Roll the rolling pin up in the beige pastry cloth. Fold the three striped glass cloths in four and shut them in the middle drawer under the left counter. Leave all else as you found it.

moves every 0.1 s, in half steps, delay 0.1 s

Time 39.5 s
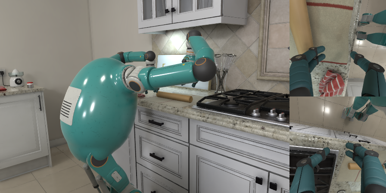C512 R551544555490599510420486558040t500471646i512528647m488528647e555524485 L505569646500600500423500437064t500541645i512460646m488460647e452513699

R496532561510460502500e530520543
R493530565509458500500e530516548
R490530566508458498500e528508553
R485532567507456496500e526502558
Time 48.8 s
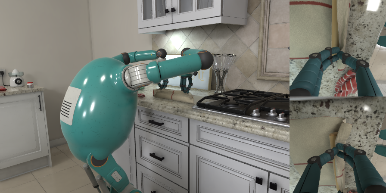C512 R562565619499600501423500437000t500494645i512504646m488504646e569516545 L526566661500600500425500434000t500507644i512497645m488497645e459515696

hold
hold
hold
R502500499498500501500
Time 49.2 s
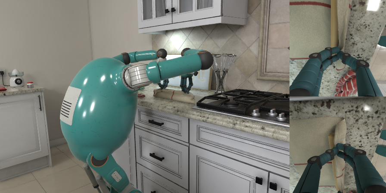C512 R562565619500600501423500437000t500494645i512504646m488504646e569516546 L526566662500600500425500434000t500507644i512497645m488497645e459515696

hold
L499502503
hold
L501502502
R504502503 L505502504
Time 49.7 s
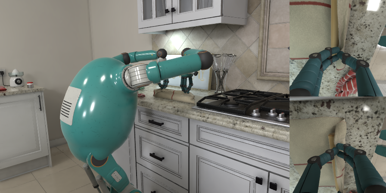C512 R562565619499600500423499436000t500494645i512504646m488504646e569516546 L526566662500600500425500434000t500507644i512497645m488497645e459515696

R510502506 L506502508
R514504509 L510504511
R515506510 L514506513
R516506509 L514508513
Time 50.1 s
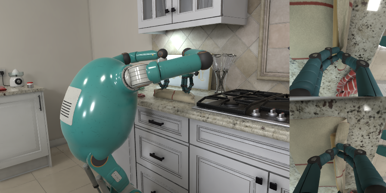C512 R563565620499600500423499436000t500494645i512504646m488504646e569516547 L527566663500600500425500434000t500507644i512497645m488497645e460515696

R516508509 L513508511
R514512509 L513510511
R513514507 L512514510
R510514506 L509514509
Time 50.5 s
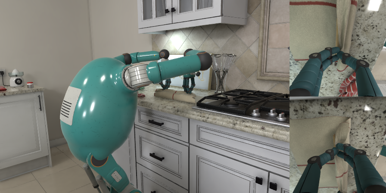C512 R567567623499600500423499436000t500494645i512504646m488504646e569517549 L531568665500600500425500434000t500507644i512497645m488497645e461516695

R509514504 L506512506
L502508504
L501504502
hold
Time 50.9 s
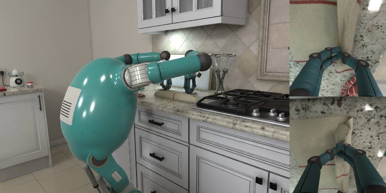C512 R569568624499600500423500436000t500494645i512504646m488504646e569518550 L532570666500600500425500434000t500507644i512497645m488498645e462517695

hold
hold
R504506503 L504500503
R509504504 L508500507
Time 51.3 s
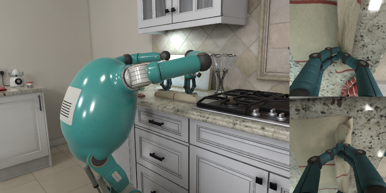C512 R569568624499600500423500436000t500494645i512504646m488504646e569518550 L532570666500600500425500434000t500507644i512497645m488498645e462517695

R513504507 L512500510
R516502509 L515500512
R517500511 L515500512
R517502511 L514500513
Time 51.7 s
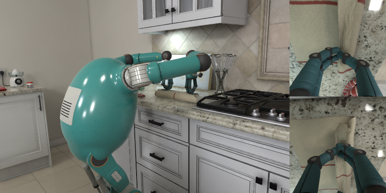C512 R571569626499600500423499436000t500494645i512504646m488504646e568519552 L535570669500600500425500434000t500507644i512497645m488498645e464518694

R515506512 L514502513
R515508512 L515506512
R514508509 L513506511
R510508506 L509506509
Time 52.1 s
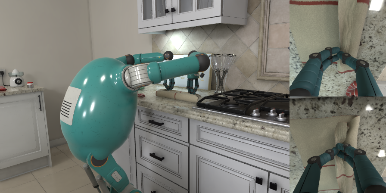C512 R575569629499600500423499436000t500494645i512504646m488504646e568519555 L538571671500600500425499434000t500507644i512497645m488498645e466518692

R506506503
hold
L500500500
hold
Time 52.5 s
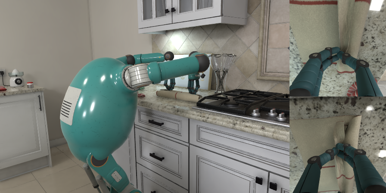C512 R576570629499600500423500436000t500494645i512504646m488504646e567520556 L539571672500600500425500434000t500507644i512497645m488498645e467519692

Rt500524485i500482490m500482490 Li500516491
R503500501t500514491i500491494m500491494 L501500502t500487492i500507495m500508494
R504500503t500495498i500508499m500508499 L505500504t500505499i500491500m500491499
R505498504t500481501i500520501m500519501 L506498506t500518502i500479502m500479501
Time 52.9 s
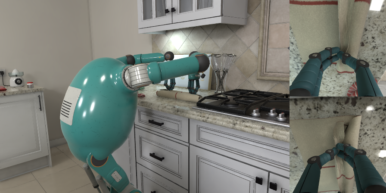C512 R576570630499600500423500437000t500494644i512504645m488505645e567520556 L540571672500600500425500434000t500507643i512496645m488497645e467519692

R505498504t500479502i500522502m500521502 L505498504t500521503i500478502m500477502
R505496504t500482502i500518502m500518502 L505496502
R505496504t500493501m500512501 L505494502t500508501i500493501m500492501
R504494503t500498500i500506500m500508500 L505494502t500504500i500498500m500498500
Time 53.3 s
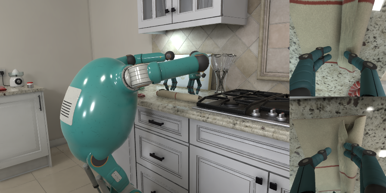C512 R577570630499600500423500437034t500473646i512524647m488525646e567520557 L541571673500600500425500434033t500525646i512475647m488475647e468519691

R504490503t500501500 L504490503
R502484504i500499500m500501500 L504484503t500499500
R500478500m500497500 L501478502t500499500
R497474499m500496500 L496474497
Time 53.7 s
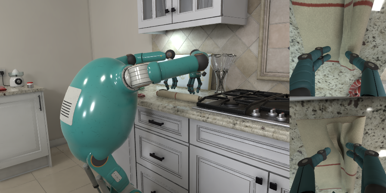C512 R578567631499600500423500437038t500473646i512528647m488530647e566519558 L542568674500600500425500434036t500527645i512474647m488475647e468518691

R496470497m500496500 L495470496
R494470494 L494470494
R492474493 L492474493
R492480493 L490478494
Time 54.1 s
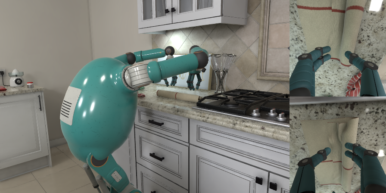C512 R577561630499600501423500436035t500473646i512526647m488526646e566516558 L540562673500600500425500434035t500527645i512474647m488475647e468515690

R492484493 L492484493
R495492496 L495492496
hold
hold
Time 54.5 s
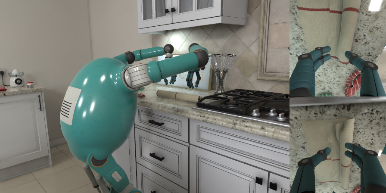C512 R575558629499600501423500437035t500473646i512526647m488525646e566514557 L539559671500600500425500434035t500527645i512474647m488475647e467513691

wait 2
Lt500496501i500501501m500501501
Lt500480502i500505503m500504503
Lt500460499i500505508m500509507
Lt500444488i500513507m500514507
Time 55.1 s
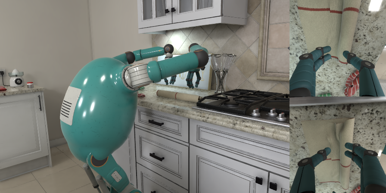C512 R575558629499600500423500436035t500473646i512526647m488525646e566514557 L539559672500600500425500434024t500517648i512476649m488476649e467513691

Lt500450482i500513505m500508506
Li500511502m500510502
Lt500478485i500509500
Lt500483488i500509499
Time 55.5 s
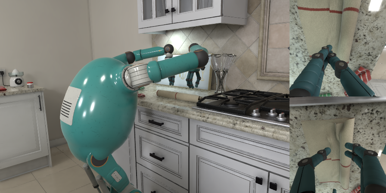C512 R575558629499600500423500436035t500473646i512526647m488525646e566514557 L539559672500600500425500434000t500478643i512477657m488477657e467513691

Lt500486490i500508499m500512499
Rt500504501i500499501m500499501 Lt500486490
Rt500517502i500500505m500495503 Lt500483488
Rt500538499i500489507m500495508 Lt500484489m500511499
Rt500554489i500484507m500487507 Lt500483488m500510499
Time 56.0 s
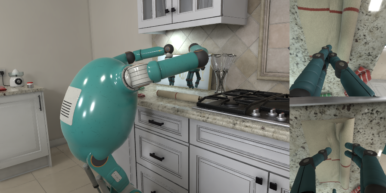C512 R575558629499600500423500436030t500478647i512526648m488525648e566514557 L539559672500600500425500434000t500478643i512476657m488476658e467513691

Rt500550483i500483504m500488505 Lt500485490
Rt500531485 Lt500484488m500510499
Rt500519488i500486498m500492500 Lt500485490m500511499
Rt500516490i500488498m500492499
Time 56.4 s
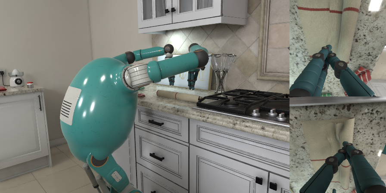C512 R575558629499600500423500436000t500520644i512522657m488522657e566514557 L539559672500600500425500434000t500478643i512476657m488475658e467513691

Rm500492499 Lt500483488m500511499
R498500501501500497500t500515490m500493499 L500500500501500497500t500485490
R497498504503500496500 L499500498503500496500t500484489
R496498505505500493500 L501502497504500495500t500486490e496492502
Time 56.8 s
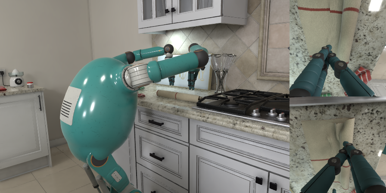C512 R575558629500600501423500436000t500521644i512522657m488523657e566514557 L539559671500600500425500434000t500478643i512476657m488475658e467513691

R495498507510500488500 L502502495507502492500t500485490
R493498508514500484500 L503502494509502491500
R492494511517500482500 L505500493511500487500t500483488
R493500513518500479500e503490476 L503506492512500485500t500485490
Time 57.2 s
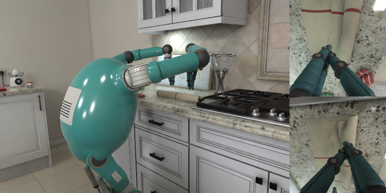C512 R574558631509599507423511437000t500520644i512522657m488523657e567514554 L540559671506600505425508435000t500478643i512476657m488475658e465512692

R493500513518500479500 L503508494512500485500
R493498513520500478500 L503510494512500485500
R495502512520500478500 L503512494513500486500
R495500512519500476500 L504510495515500485500
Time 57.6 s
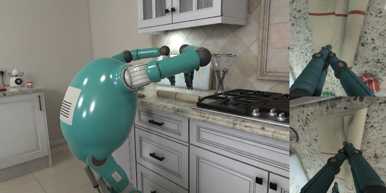C512 R573557634525595521427532440000t500520644i512522657m488523657e568512549 L541561669517597514427523436000t500478643i512476657m488475658e462511693

R497500511519500476500 L504510495514502484500
R497500511520498478500 L503512496512502485500
R498500510520500478500 L504514495512500485500
R500502509520500478500 L503514496512500485500
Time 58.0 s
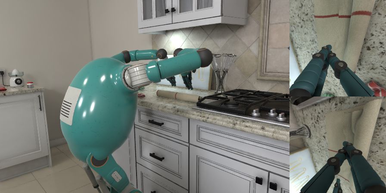C512 R573557636541585534435553446000t500520644i512522657m488523657e568513545 L542563669529593524430538440000t500478643i512476657m488475658e461511694

R500502509520500478500 L504514498514500484500
R502502508520500478500 L503516501515500485500
R504502507519500476500 L502516499513502486500t500484489
R506502506519500476500e503512496 L503516501512502485500t500486490
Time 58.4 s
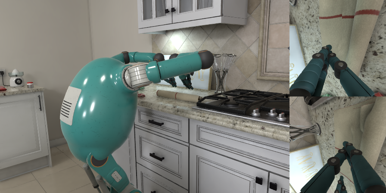C512 R574558639554571545445571455000t500520644i512522657m488523657e569516543 L543566668540586534435552444000t500477643i512476657m488475658e460513695

R505508504520500478500e503514496 L504516503514500484500t500485490
R506512506520500478500 L505518504515500485500t500486490
R507520505518500479500 L507522505513500486500t500484488
R507522505517500480500 L508522507511500487500t500486490
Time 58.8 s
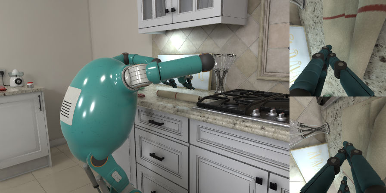C512 R575558640564555553457583465000t500520644i512522657m488523657e570520543 L544569669549578540441563450000t500478643i512476657m488475658e460515696

R504520507516500483500 L508518507510500488500t500485489
R503516505511500487500 L506514506509500491500
R504512503507500492500 L504510503506500494500t500484489
R503508501504500495500 L503504501503500496500
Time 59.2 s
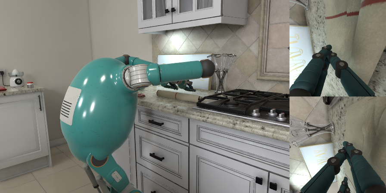C512 R577563642571538559471593476000t500520644i512522657m488523657e571527544 L546573671556569547448573456000t500478643i512476657m488476658e461519696

R502504499503500496500
R500500500
Lt500484489
Lt500485490
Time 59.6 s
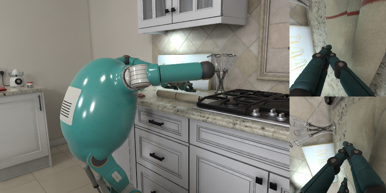C512 R577564642572535560474594478000t500520644i512522657m488523657e571529544 L546574671557567548449574457000t500477643i512476657m488475658e461520696

R500500500 L500502500
R500502500 L500504500
R500506500e499494503 L500506500
R499508498e499484503 L499508498t500484489
R497508499e498480505 L497508499t500485490
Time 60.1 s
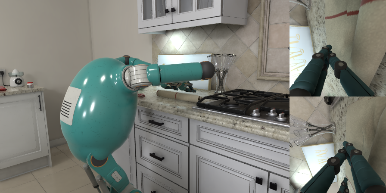C512 R577564642572535560473594478000t500520644i512522657m488523657e571528544 L546574671557567548449574457000t500477643i512476657m488475658e461520696

R497510499e497478508 L497508499
R498508501e497478508 L497508499t500487491i500509499
R497506499e497482506 L499508498t500486490
R499504498e497488504
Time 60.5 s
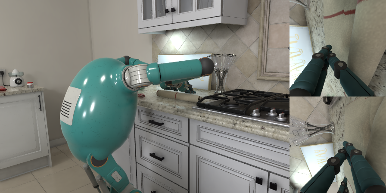C512 R577566641572534560474594478000t500520644i512522657m488523657e570524546 L546576670557567548449574457000t500477643i512476657m488475658e461521696

hold
Lt500484488
Lt500485490
hold
R500502500 L500502500t500484488
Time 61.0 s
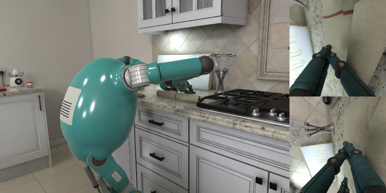C512 R577567641572534560473594478000t500520644i512522657m488523657e570522546 L546577670557567547449574457000t500477643i512476657m488475658e461521696

R500506500e497488504 L500504500t500485490
R498504501500498500500e497486504 L497504499
Lt500484488
Rm500491499 L500500500t500485490
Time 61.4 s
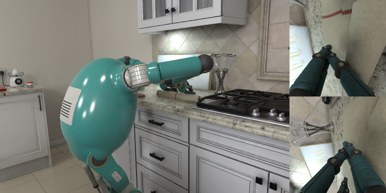C512 R577567641572534561474594478000t500520644i512522657m488523657e570520547 L545577670557567547449574457000t500477643i512476657m488475658e461522696

Rm500489499
Rm500488499 Lt500484488
R500502500m500491499 L500502500t500485490
R499506498m500493499 L500504500
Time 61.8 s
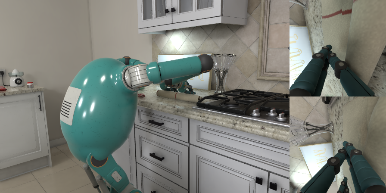C512 R577567641572535561473594478000t500520644i512522657m488523657e570520547 L545577670557567548449574457000t500477643i512476657m488475658e461522696

Rt500515490m500494499 L500506500t500484488
Ri500487498m500492499 Lt500486490
R500504500i500485498m500490499 Lt500483488
Ri500483497m500488498 Lt500480484
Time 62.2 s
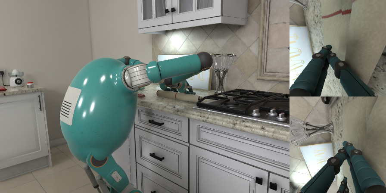C512 R577568641572535560473594478000t500520644i512522657m488523657e569517548 L545578670557567547449574457000t500477643i512476657m488475658e461522696

Ri500482497m500487498 Lt500479484
Ri500489498m500486498 Lt500478482
R499502498i500490499m500484497 L497502499t500476480m500510499
R495502496i500491499m500483497e500504500 L495500496t500475479
R490500494i500489498m500481496e501506497 L492500493t500474477
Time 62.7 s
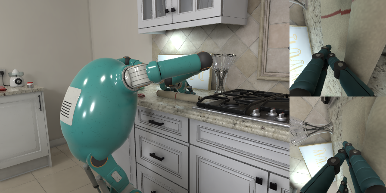C512 R576568641572535560473594478000t500520644i512522658m488521657e569517548 L545578670557567547449574457000t500475641i512475657m488474658e461522696

R485498490i500490499m500480496 L487500489t500473475
R483498484500500500500m500478495 L484498486t500472473
R482498483t500515490i500493499m500477494 L481498485t500471471m500513499
R483498484i500490499m500474493 L481496485t500470469m500513499
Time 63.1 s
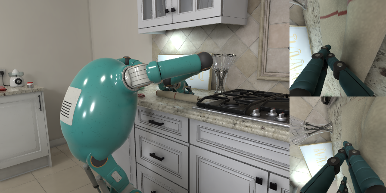C512 R574568639572535560473594478000t500519644i512523658m488519657e569517548 L542578668557567547449574457000t500474640i512473658m488472658e461522696

R481498485 L483496484t500476478
R480498483m500474492e497496504 L483498484t500486489m500513499
R480498483m500473492e497494504 L482498483t500488491
R483498484m500472492 L480498483t500489492
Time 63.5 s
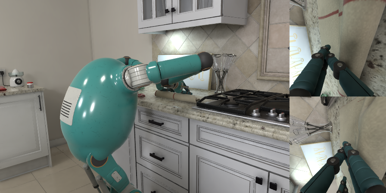C512 R570567636572535560473594478000t500518645i512521658m488517657e569517547 L539577665557567547449574457000t500473640i512473658m488472658e461522696

R483498484m500472492 L482498483
R483498484t500517489m500471491 L483498484
R484496486m500472491 L483498484t500485489m500512499
R485498488m500489498 L485498488t500483487
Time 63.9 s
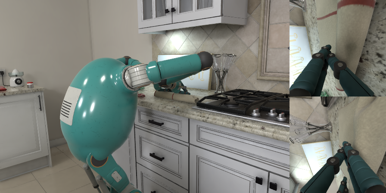C512 R565567632572535560473594478000t500518645i512521658m488516657e569517547 L534577661557567547449574457000t500475641i512474657m488474658e462521696

R489498492t500517489i500491499m500493499 L489498492t500481486m500510499
R494500497m500494499 L494500494t500486490
Rm500489498 Lt500487491m500511499
Rm500486497 Lm500512499
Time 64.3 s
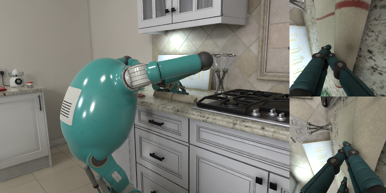C512 R563566630572535560473594478000t500519645i512521658m488520657e569517547 L532576659557567547449574457000t500475641i512474657m488473658e462521696

Ri500491499m500486497 Lt500487491
Rm500486497 Lt500488491
Rm500488497 Lt500486490
R498500496m500486497 L497500499t500484488
R494500494m500485497e497494504 L494502497t500482486
R491500491m500485497 L490500494t500480484
